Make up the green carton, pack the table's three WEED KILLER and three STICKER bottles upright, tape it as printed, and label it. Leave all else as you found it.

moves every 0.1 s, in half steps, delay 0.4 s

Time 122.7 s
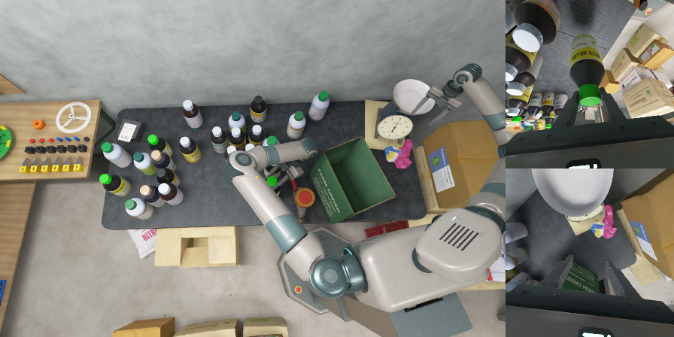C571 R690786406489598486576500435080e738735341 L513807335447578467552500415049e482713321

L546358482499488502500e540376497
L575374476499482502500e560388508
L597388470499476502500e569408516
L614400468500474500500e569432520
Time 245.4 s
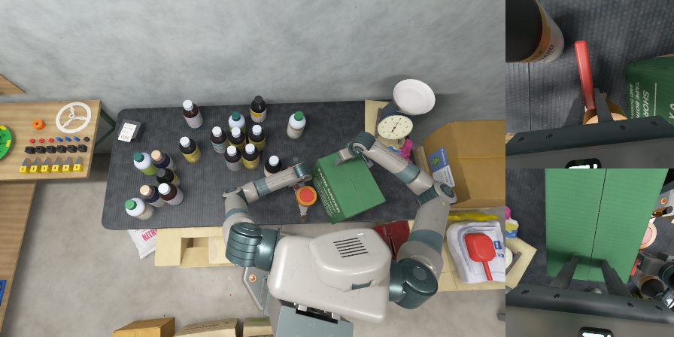C571 R604824367498600506406500465059e668758305 L552871349509600504594490532022e468804311

L505396498520508452500e403478464
L509398491522510453500e410478461
L515402481522510453500e417480456
L527408467525512455500e434488449
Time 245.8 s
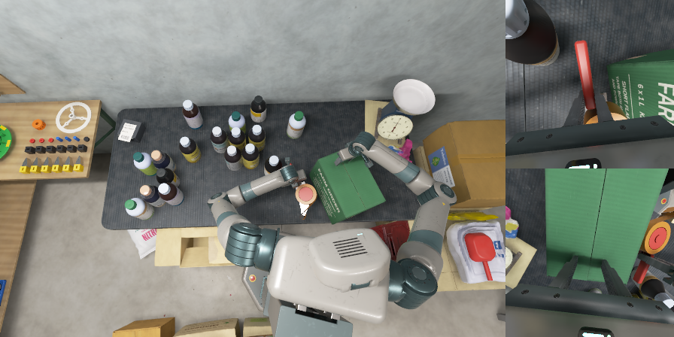C571 R604824367498600506406500465059e668758305 L552856349534593514590464525022e452802305

L544418449527516456500
L564430426530518462500
L582444406534522468500
L592454393537524475500
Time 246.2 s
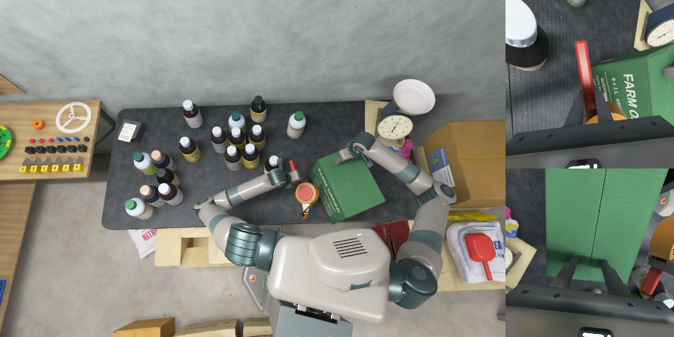C571 R604824367498600506406500465059e668758305 L554842347556580522579440515022e439799298

L596460389539524479500
L596462389542524482500
L593464391543524485500e545536427
L589466394544524488500
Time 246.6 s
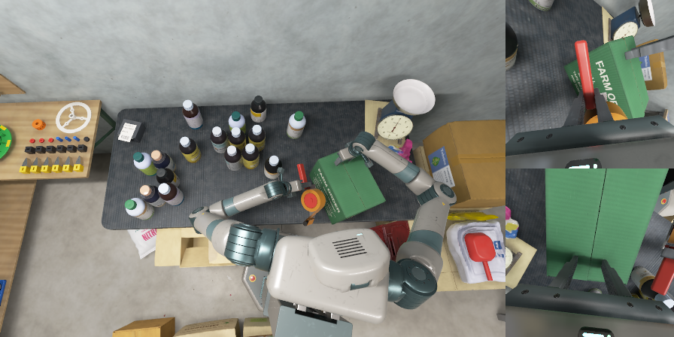C571 R604824367498600506406500465059e668758305 L565832335572564528568426495022e438803287

L584468398544524490500
L581470401545524493500
L578470406545522493500
L574470409546520496500
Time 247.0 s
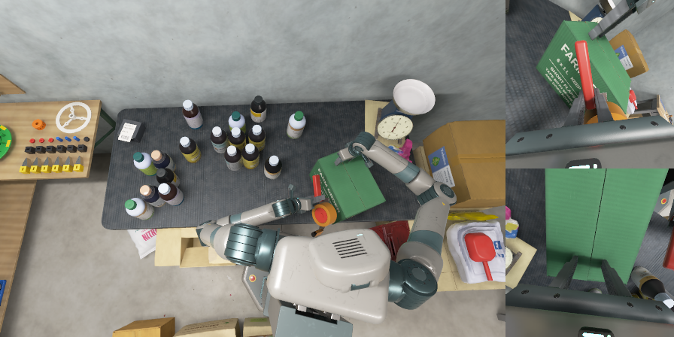C571 R604824367498600506406500465059e668758305 L579827319580550532559426469022e445810274

L572472412548520497500e548518451
L568472415547518499500e548516458
L566474418547518501500e547514462
L563474421547516501500e548512460
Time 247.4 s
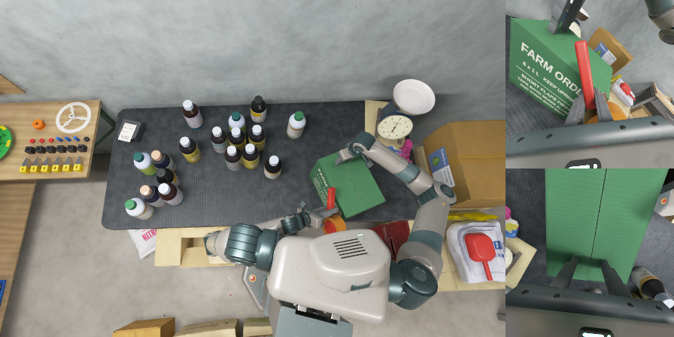C571 R604824367498600506406500465059e668758305 L592823304585540534552435445022e453813264

L562476422549516502500e548510460
L561476424549516502500
L559478428548514504500e548506456
L558476429548514504500e548504451
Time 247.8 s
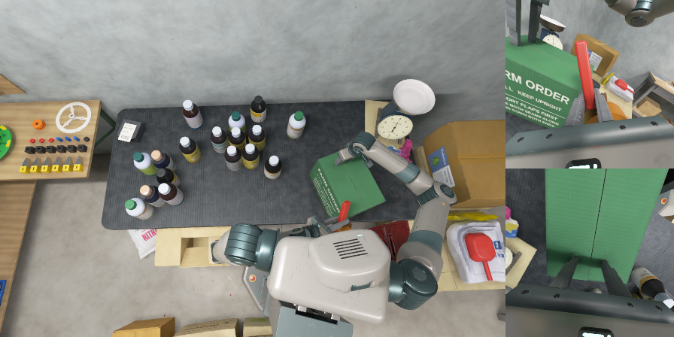C571 R604824367498600506406500465059e668758305 L602819292588531536547453425022e460816256

L555478430549512507500e548504451
L552478431549512507500e547502457
L553478434549510507500e546502464
L551480434549510507500e545500468
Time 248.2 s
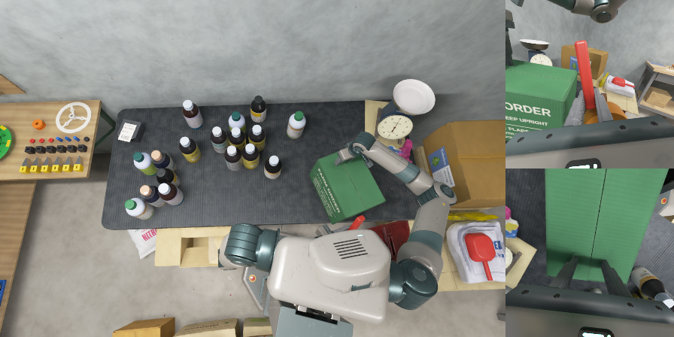C571 R604824367498600506406500465059e668758305 L612816281590523536541476412022e468817249

L550480436551508508500e544500470
L549480438551508508500
L548480440551508508500
L548480440551508508500
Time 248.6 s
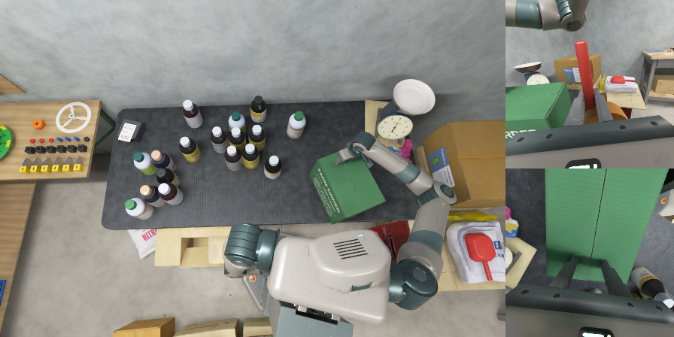C571 R604824367498600507406500465059e668758305 L620813270592517536537502407022e475817242

L545482440550506509500
L546482443551506510500
L545484445551504510500
L548486451551504510500
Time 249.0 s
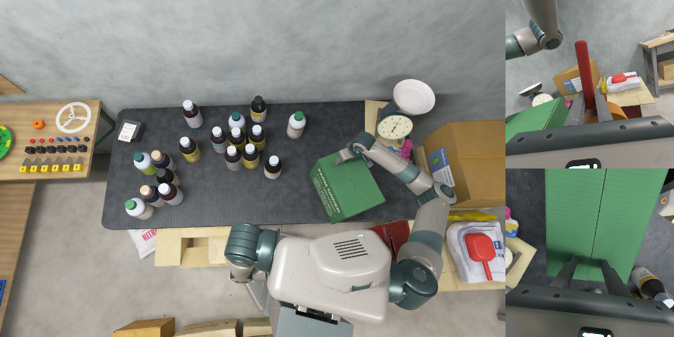C571 R604824367498600507406500465059e668758305 L628811261592511537532529410022e482817237

L549488457552504509500e551498499
L556498481550504509500e557502521
L565508511546504508500
L565526552535504508500
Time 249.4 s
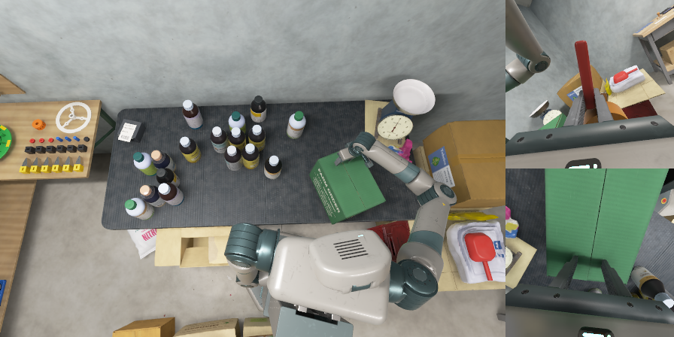C571 R604824367498600507406500465059e668758305 L635808253593506537528554421022e489816234

L562538585
L546536585510502503500
L526524560
hold
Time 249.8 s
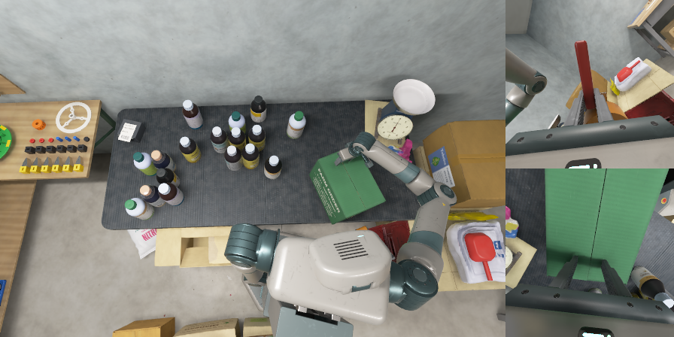C571 R604824367497600507406500465059e668758305 L645809252593501536524573436022e498817238

hold
hold
hold
L491496511503500499500
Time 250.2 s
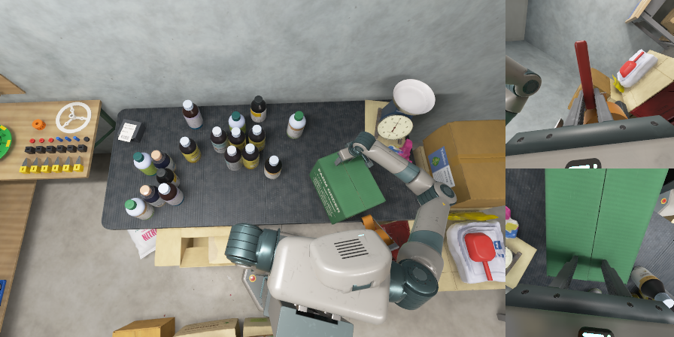C571 R604824367498600506406500465059e668758305 L651814263594500535522576439022e503817246

L483496522
L473496531
L473496533503500499500e476506530
L477496524
L487492516
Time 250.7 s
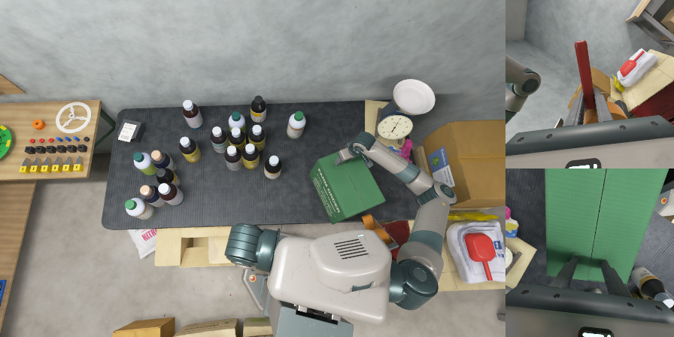C571 R604824367497600507406500465059e668758305 L650814264594500535523576439022e502817247

L490474513501498498500
L491456516498498499500
L492438518495498497500
L492426518493498496500
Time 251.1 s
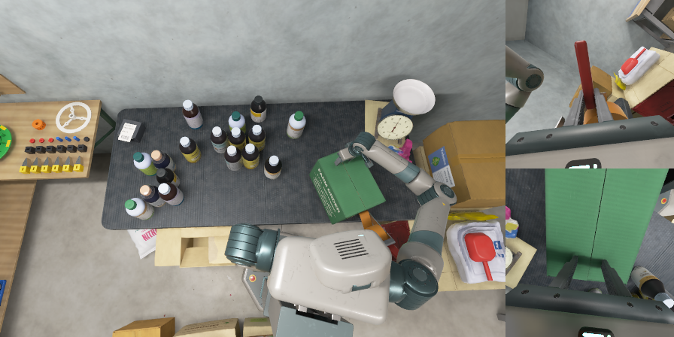C571 R604824367497600507406500465059e668758305 L647814267594500534523576439022e499818250

L492424518493500496500
L491424516493500496500
L491432516491500495500e512500536
L492442518491500495500e511500534
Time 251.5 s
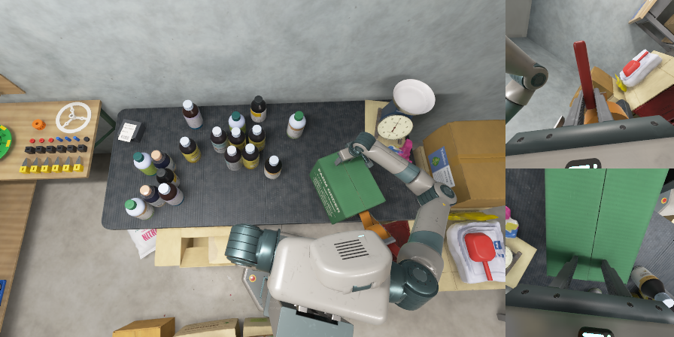C571 R604824367497600507406500465059e668758305 L646808269594500535524572435022e499818251

L492450518491500495500
L492454518491500495500
L490454517491500495500
L490456517491500495500
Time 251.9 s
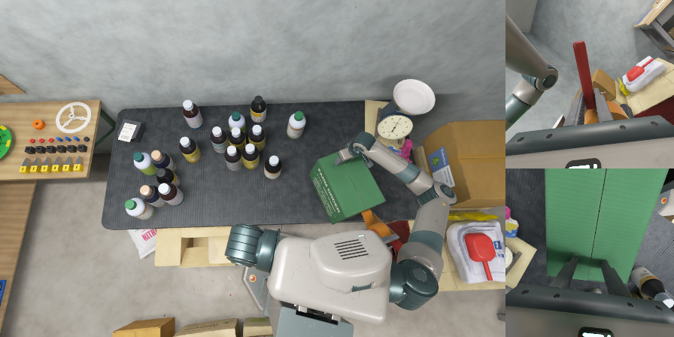C571 R604824367497600507406500465059e668758305 L645797271594500535526567431022e501818256

L490462522489500496500
L489468524487500495500
L489474528485500494500
L488480530485500494500
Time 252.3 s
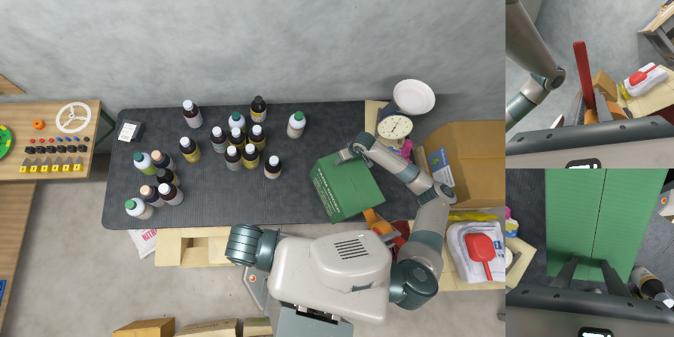C571 R604824367497600507406500465059e668758305 L645791274594499535528562427022e502818259

L486488533485500494500
L484498532485498494500
L487500523490498494500
L489500519491498495500
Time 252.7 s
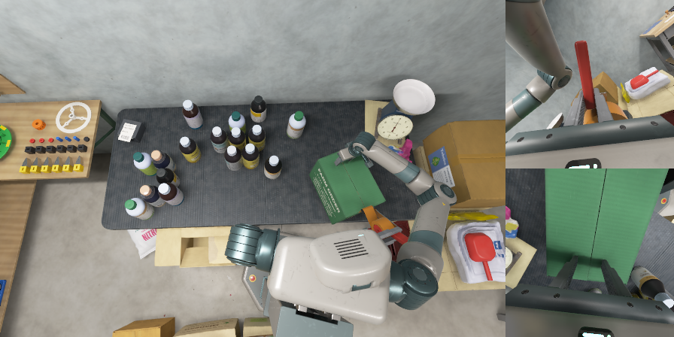C571 R604824367498600506406500465059e668758305 L643786277594500535529556422022e502818262

L483496539487500495500
L475490566481500494500
L464484592475500491500e470496577
L459482606472500489500e466494586
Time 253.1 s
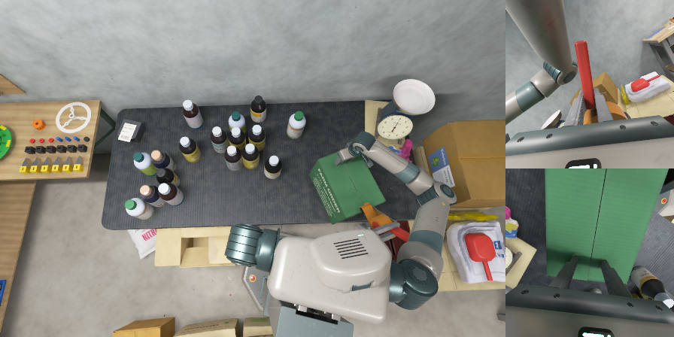C571 R604824367498600506406500465059e668758305 L641785282594499535531550419022e500818263

L456480611472500489500e463492587
R504510497 L456478611472500489500e462488584
R528480507500502500500 L457478609472500489500
R553452516500504500500 L459480606472500489500
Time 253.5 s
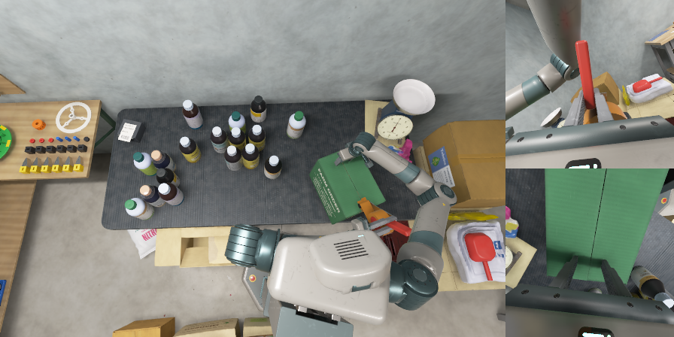C571 R604824367497600507406500465059e668758305 L638783291594499535532543416022e497818273

R559446517 L469486579
R538454510 L482492545487498495500
L489496515
hold
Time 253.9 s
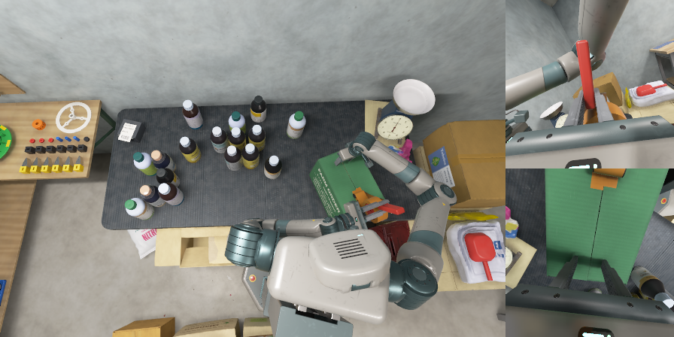C571 R606823367498600506406500465059e670757305 L632780308594499535534530411022e491816286

R497494498
hold
hold
hold
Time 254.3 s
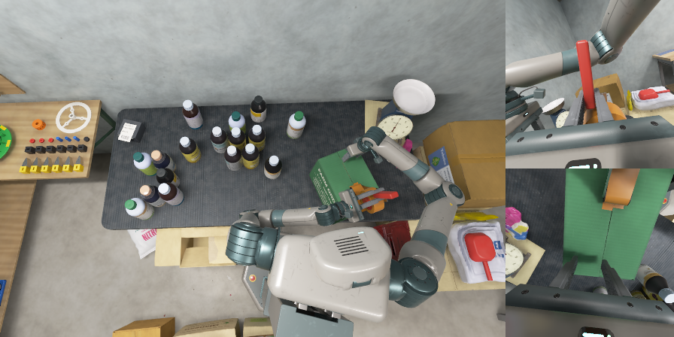C571 R613817369497600506406500466058e673754304 L629779316594499535535524409022e489815289

R498500499
R498502499
hold
hold
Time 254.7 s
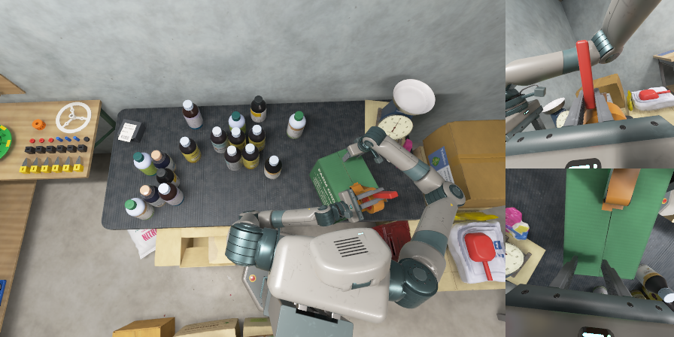C571 R612817369498600506406500466058e673754304 L629778316593499536535523409022e489815289

hold
R498498499
hold
hold
R537474503500508500500 L490496517489500496500
